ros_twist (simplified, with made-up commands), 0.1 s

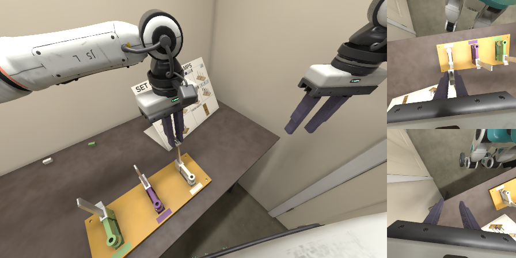R 339 -370 1068, 0 0 -100, 15 99 0, 50. L 408 -23 1028, -1 0 -100, -45 89 1, 17. Base. Camera 149 -18 1336, 68 -15 -72, -22 -97 0

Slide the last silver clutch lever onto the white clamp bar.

right_twist: {linear: {x: 0.000, y: 0.000, z: 0.000}, angular: {x: 0.00, y: 0.00, z: 0.00}}
right_gripper: {position: 0.050}
left_twist: {linear: {x: -0.003, y: 0.001, z: -0.078}, angular: {x: 0.00, y: 0.00, z: 0.00}}
left_gripper: {position: 0.000}
cmd_vel: {linear: {x: 0.000, y: 0.000}, angular: {z: 0.00}}
